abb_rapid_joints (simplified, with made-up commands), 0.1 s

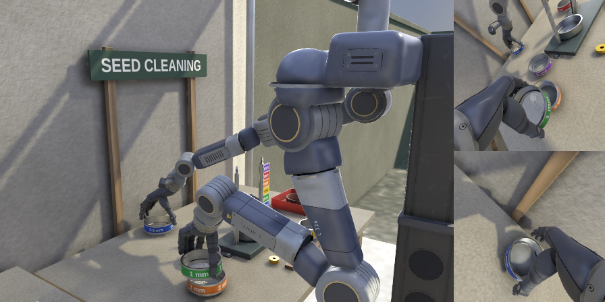R joints -3 70 -108 16 88 -30 20, 725 -68 39, 0 0 -100, 99 16 0, 96, tips 15 -18 119, 21 112 120, 4 112 122, -13 112 118, -28 109 99. L joints -15 -16 17 124 23 -76 -29, 349 159 95, 0 0 -100, -86 51 0, 96, tips 14 10 123, 21 -103 125, 4 -100 126, -12 -97 122, -27 -96 107. Torso joints 610. Base. Camera -183 843 561, 55 -81 -21, -83 -56 0
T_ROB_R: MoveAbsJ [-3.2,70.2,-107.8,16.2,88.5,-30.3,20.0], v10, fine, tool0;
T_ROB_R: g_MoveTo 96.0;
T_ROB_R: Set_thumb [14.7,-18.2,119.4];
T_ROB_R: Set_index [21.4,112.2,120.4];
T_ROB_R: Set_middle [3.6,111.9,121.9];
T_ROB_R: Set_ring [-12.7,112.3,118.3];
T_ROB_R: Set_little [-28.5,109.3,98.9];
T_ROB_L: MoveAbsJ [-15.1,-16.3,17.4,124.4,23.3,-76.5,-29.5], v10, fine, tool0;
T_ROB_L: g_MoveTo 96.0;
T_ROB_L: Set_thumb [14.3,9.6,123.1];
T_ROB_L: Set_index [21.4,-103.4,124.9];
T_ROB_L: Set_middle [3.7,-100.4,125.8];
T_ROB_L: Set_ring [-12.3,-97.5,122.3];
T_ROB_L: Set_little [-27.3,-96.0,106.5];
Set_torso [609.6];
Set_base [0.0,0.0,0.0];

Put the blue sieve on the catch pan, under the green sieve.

T_ROB_R: MoveAbsJ [-6.5,67.6,-104.4,9.6,91.0,-29.1,14.2], v300, fine, tool0;
T_ROB_R: Set_thumb [14.7,-14.2,122.4];
T_ROB_R: Set_index [21.4,108.6,123.1];
T_ROB_R: Set_middle [3.6,108.4,124.5];
T_ROB_R: Set_ring [-12.8,109.0,121.0];
T_ROB_R: Set_little [-27.6,102.0,103.7];
T_ROB_L: MoveAbsJ [-15.1,-16.3,17.3,124.5,23.3,-76.5,-29.4], v10, fine, tool0;
T_ROB_L: g_MoveTo 81.8;
T_ROB_L: Set_thumb [13.3,-26.2,125.0];
T_ROB_L: Set_index [20.3,-81.0,128.7];
T_ROB_L: Set_middle [4.0,-82.1,125.4];
T_ROB_L: Set_ring [-11.2,-90.4,123.1];
T_ROB_L: Set_little [-27.6,-97.2,105.4];
Set_base [0.1,-0.2,0.0];
